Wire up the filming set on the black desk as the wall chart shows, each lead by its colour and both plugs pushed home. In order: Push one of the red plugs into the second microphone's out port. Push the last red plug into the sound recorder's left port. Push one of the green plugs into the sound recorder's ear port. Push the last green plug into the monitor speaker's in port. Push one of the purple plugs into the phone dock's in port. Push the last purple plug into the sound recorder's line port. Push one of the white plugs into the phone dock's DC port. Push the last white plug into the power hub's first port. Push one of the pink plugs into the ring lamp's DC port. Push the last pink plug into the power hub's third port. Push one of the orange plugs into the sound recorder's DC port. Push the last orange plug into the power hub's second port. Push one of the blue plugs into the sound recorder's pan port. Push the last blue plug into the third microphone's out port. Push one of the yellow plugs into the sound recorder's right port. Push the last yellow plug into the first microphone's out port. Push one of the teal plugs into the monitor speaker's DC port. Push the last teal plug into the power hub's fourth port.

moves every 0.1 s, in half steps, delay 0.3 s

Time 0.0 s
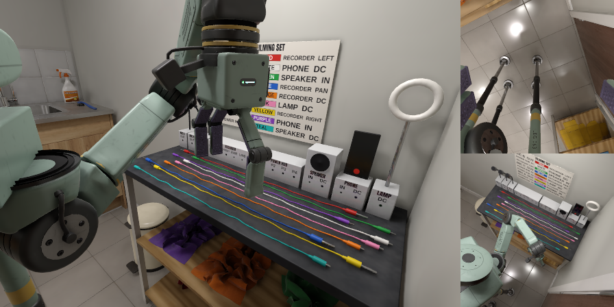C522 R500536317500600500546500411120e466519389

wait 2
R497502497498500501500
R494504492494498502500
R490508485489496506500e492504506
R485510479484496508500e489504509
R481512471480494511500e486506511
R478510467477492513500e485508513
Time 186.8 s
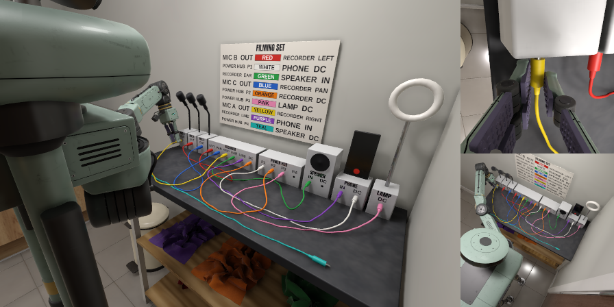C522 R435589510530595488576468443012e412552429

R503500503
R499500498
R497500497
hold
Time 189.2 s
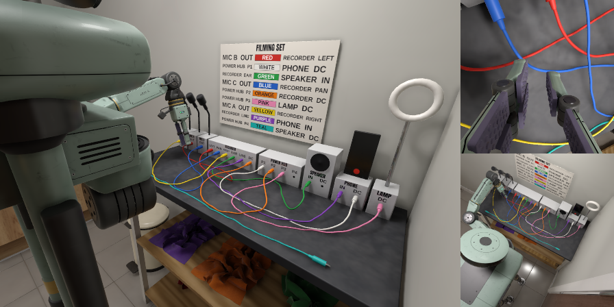C522 R455579475524596487550476417018e388548414

R565502409502524499500e505496503
R566502410504522499500e511492507
R568500409504522499500e513492510
R567500408504524499500e521494516
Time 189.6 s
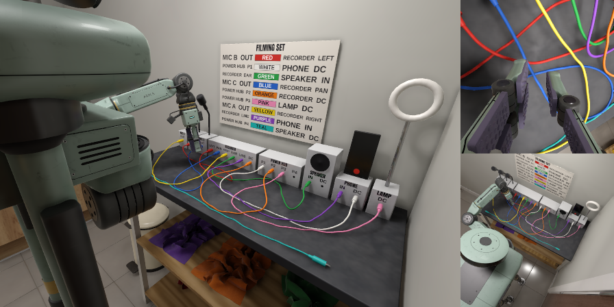C522 R470579454522597487533480408018e387549413

R567500408503524500500e532492523
R568500409503524500500e537490527
R568502409504524499500e545484528
R565502412504524499500e548480528
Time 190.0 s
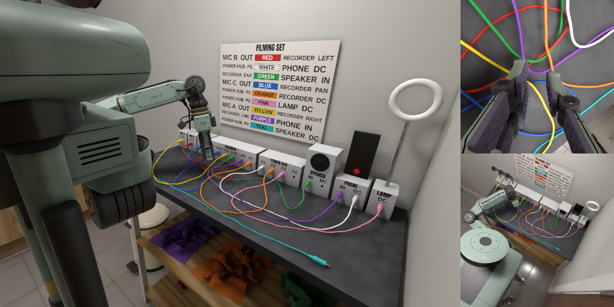C522 R483579435519597487518484403018e389547414

R566500410502524499500e558478530
R568500409503522500500
R566502410504522499500e579490537
R564502410504524499500
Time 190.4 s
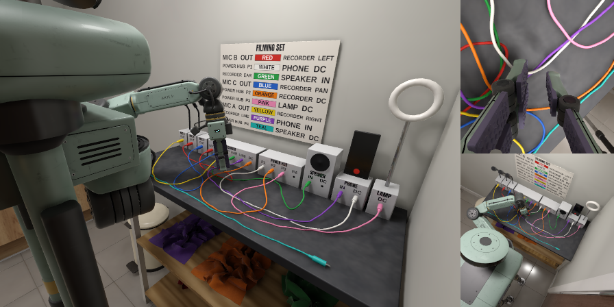C522 R495580418517598488503487401018e398543420

R565502409504524499500
R565500412504522499500e598468519
R566500410503522500500e605466513
R566500410503522500500e612468508
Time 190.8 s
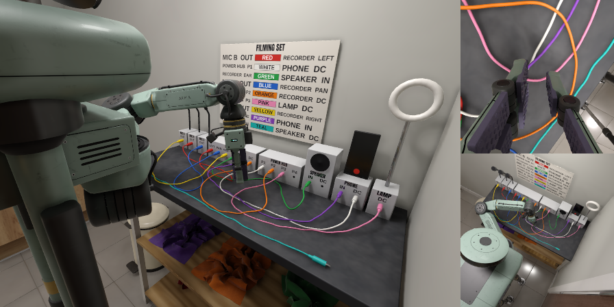C522 R511580397514598488485491402018e415539427

R566502410504524499500e623486506
R566502410504524499500e633512506
R563502413504522499500e633516496
R565504412504522499500e625496479
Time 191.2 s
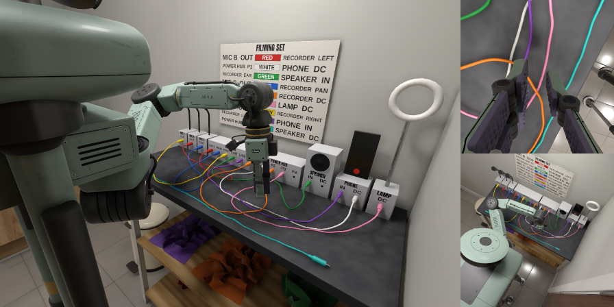C522 R525580378511599490469494405018e437532430

R564512410504524499500e624500469
R560522413504524499500e624522466
R552532424504522499500e607528467
R542540440504520499500e579520470
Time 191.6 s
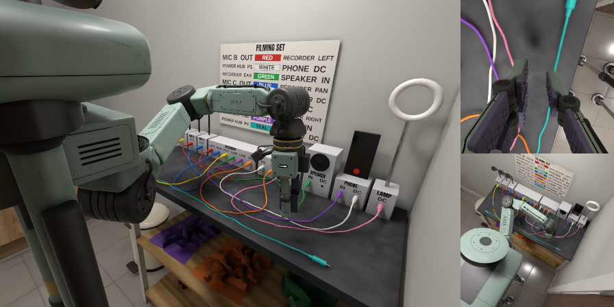C522 R538581360509599492453497412018e465532428

R529534459502514499500e549514478
R515520477499508498500e523504487
R507508492499504498500e507502497
R502502499
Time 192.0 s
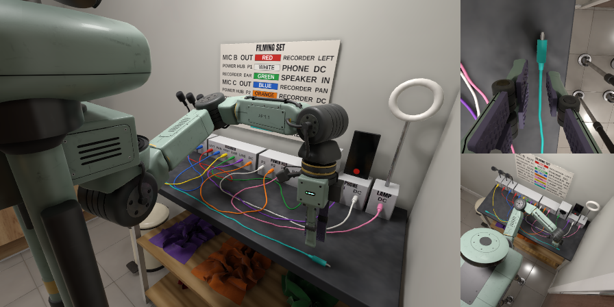C522 R548588345508600494440500420018e488536421

hold
hold
R498512501500498500500
R498526501
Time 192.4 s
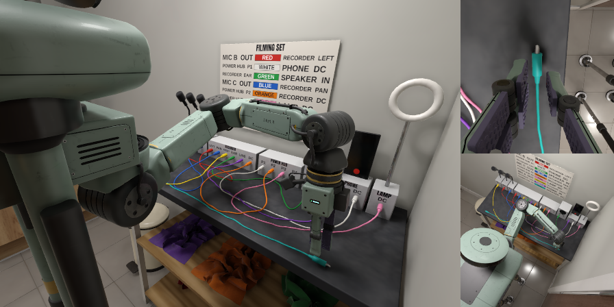C522 R550590343508599493438500421018e491537419

R500532500
R502528499
R499522498
R500516500
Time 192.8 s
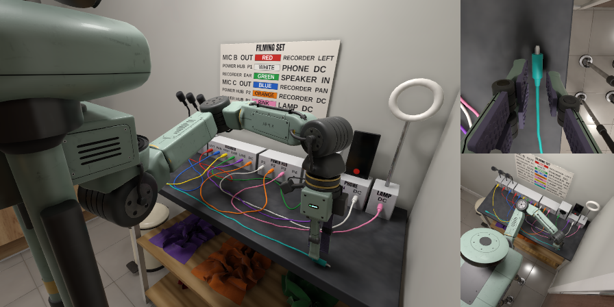C522 R549592343508599493439500421018e491538420

R500508500
hold
R500502500500500500481
hold
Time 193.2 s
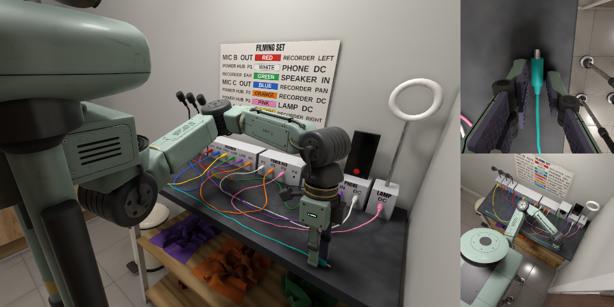C522 R550597343508599493439500421018e492541420

hold
hold
hold
hold
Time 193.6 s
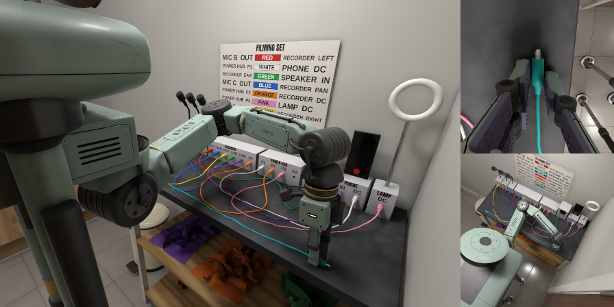C522 R550597343508599494439500421011e492541420

hold
hold
R498482501500498500500
R498462504503496500500
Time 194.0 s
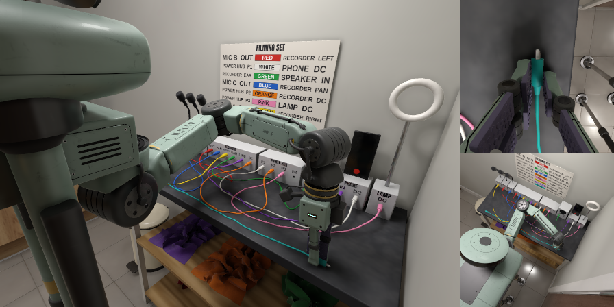C522 R550597343508599493439500421011e492541420

R500448510507486499500e493456488
R504444517511476501500e496446480
R505448522515468503500e509468480
R508454522518466503500e519480479
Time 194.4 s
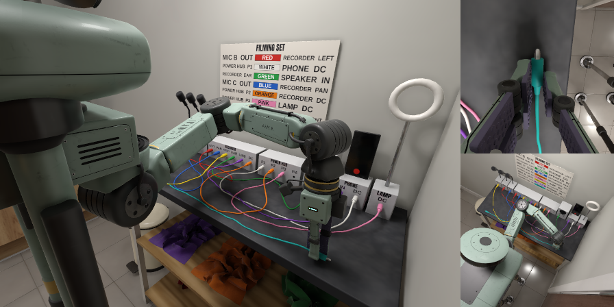C522 R549592343508600495441501420011e491539420

R509462524518466503500e515470475
R509462524518466503500e507454471
R508460522518464501500
R508460522518464501500e514472473
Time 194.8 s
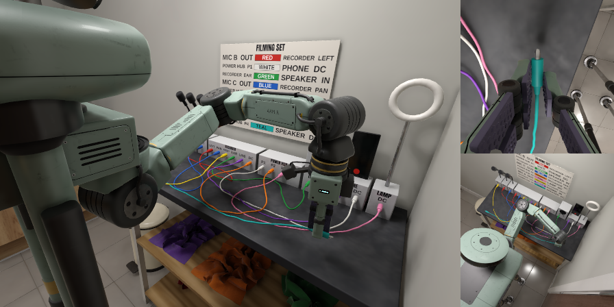C522 R551582348507600507460509409010e493532416

R507464525518464503500e522490477
R510472528518466503500e518488478
R512482531520466502500e511478476
R513492536520466502500e510478477
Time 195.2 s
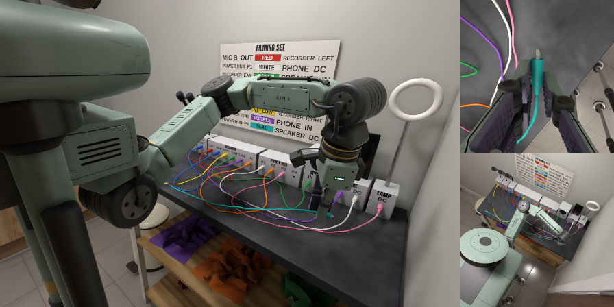C522 R552574353502598521484521403010e494523410

R516506541517466502500e509486482
R518516545517466502500
R519522546517466502500
R521524548518464501500
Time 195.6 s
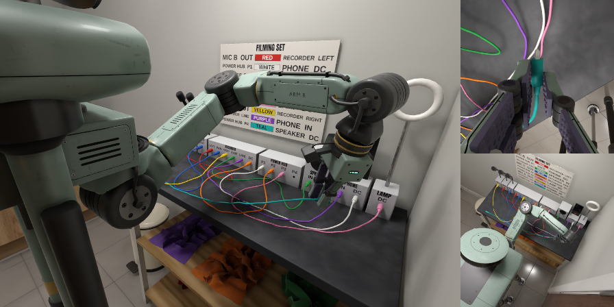C522 R555570360492594533508534406010e497520406

R519524549518466501500
R519524549520466502500
R518524547518466503500e521508485
R519524546517466502500e521510485
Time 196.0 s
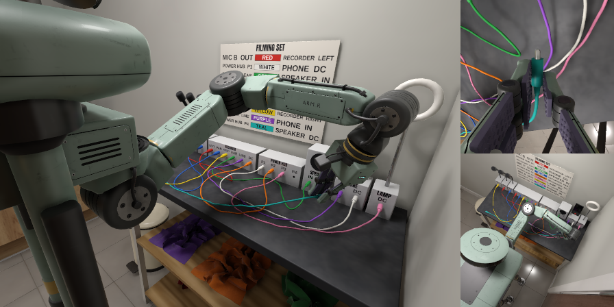C522 R559575370482589541531545416010e500520403

R519524546518466501500e520508484
R519528549518466501500e522506480
R515534547516470500500e518504481
R512540544513476500500e515514490
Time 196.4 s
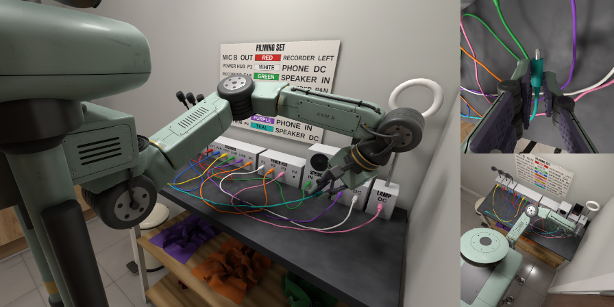C522 R563580380469583546549555433010e505522400

R505534532508486501500e512516498
R504522517504492499500
R501510507
R500502503500500500500
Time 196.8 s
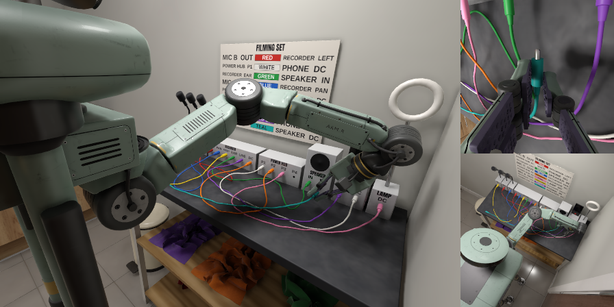C522 R566587389458578547561562451010e509525397

R500500500
hold
hold
hold
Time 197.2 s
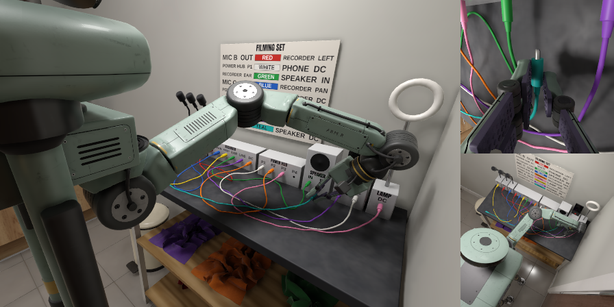C522 R566589391457577547562563453010e510526397

R516500520
R533500540
R536502548500498500500
R532502543
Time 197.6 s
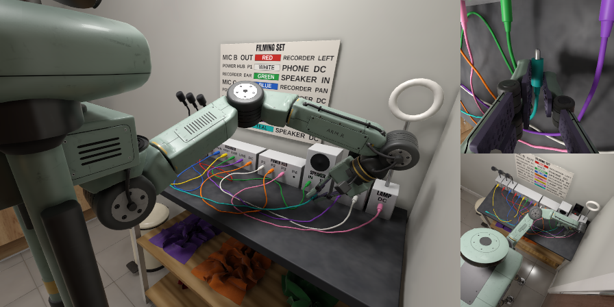C522 R566589391457577547561563452010e510526397

R522500531
R515498519
R510498512e502496493
R511500514
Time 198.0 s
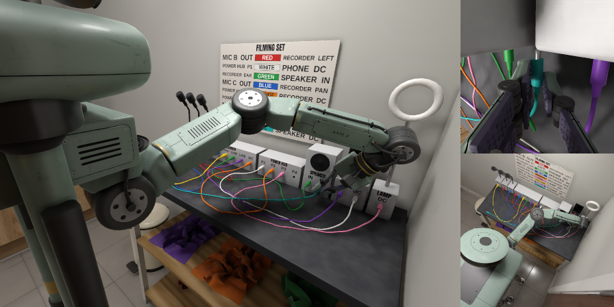C522 R573590400456577546562563453010e513530396

R513500516
R514500517
R513502516
hold
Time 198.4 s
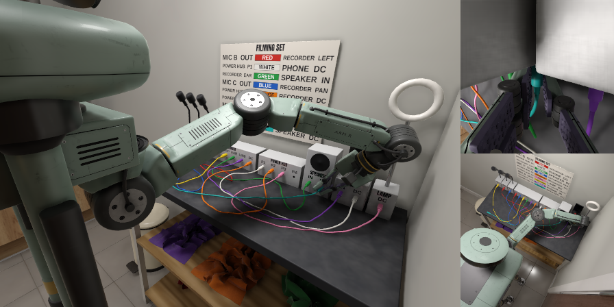C522 R575589402456577546562563453010e514531395

R504502505
R499502498
hold
R499500498
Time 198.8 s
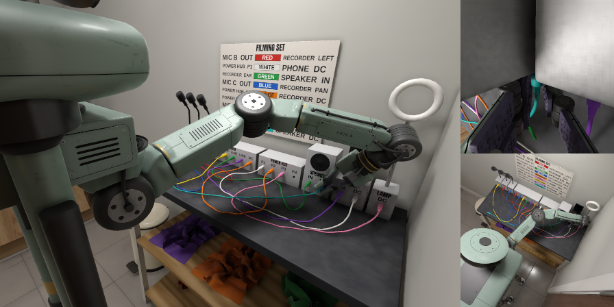C522 R575589403456577545561563453010e515532394

hold
hold
hold
R499500498500500500510
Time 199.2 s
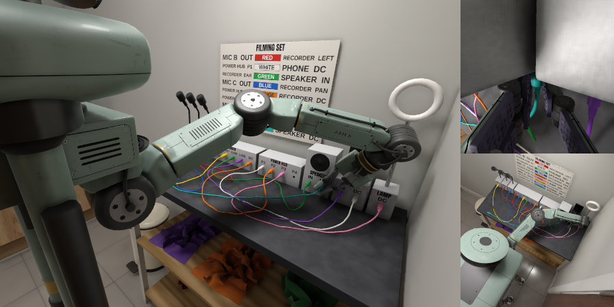C522 R575589403457577547562563453010e514531395

R499500498500500500509
hold
hold
R502498499
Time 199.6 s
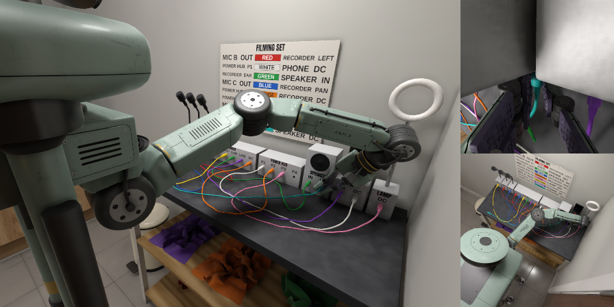C522 R575589403457577547562563453012e514531395

R501486489
R494474479500498497500
R463462486502488493500e469460512
R430456503501478489500e439444536
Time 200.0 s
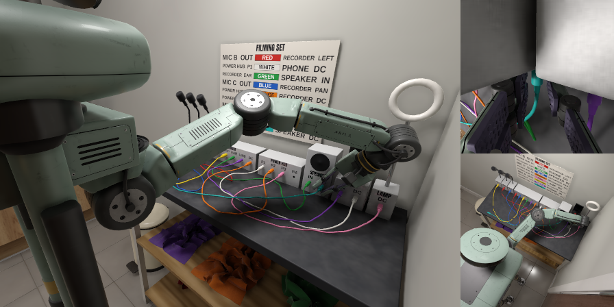C522 R575589402457577547562563453020e514531395

R406460517500472487500e415440551
R398470523500470487500
R393484527500468487500e400464560
R393492530500470487500e395482564
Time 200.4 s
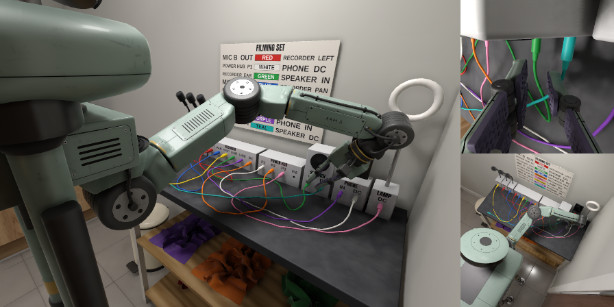C522 R566581401458579543570559460020e508524398

R393498533500470487500e393492561
R393502533500470487500e389496554
R393502533501470489500e386510553
R393502533501470489500e385520549
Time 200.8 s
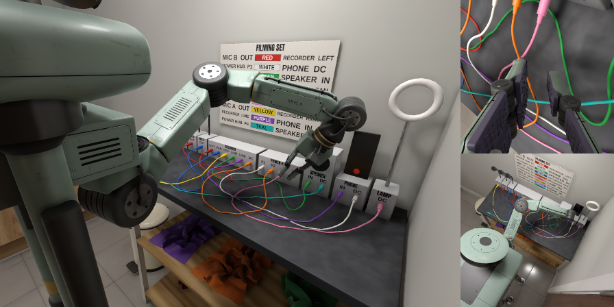C522 R544578406458584535582552476020e487516410

R391504534500470487500
R393504533500472487500e375518527
R396502530501472489500e377530522
R396502533501470489500
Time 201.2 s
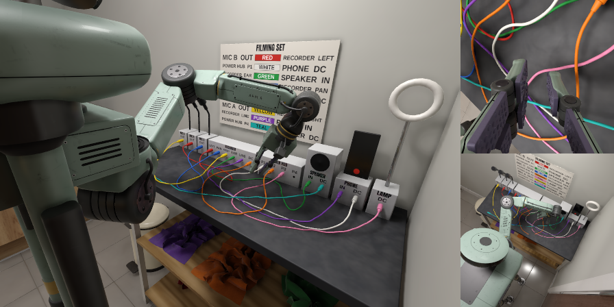C522 R522579413460587528590543495020e463517421

R396502533500470487500
R393502533500472487500
R396502533501472489500
R394504534501472489500e372516457
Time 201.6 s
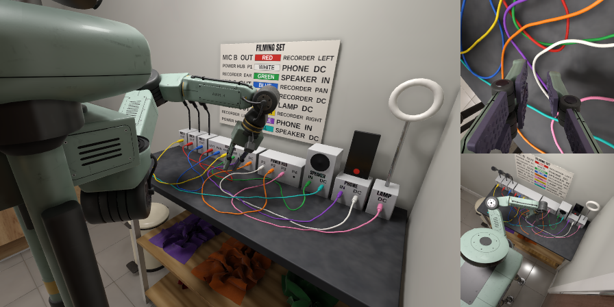C522 R503579419463590522593535511020e437521425

R394504534501472486500e377508440
R396502530503472487500e385514434
R396500530501472489500e395526433
R397502532501472489500e403536434
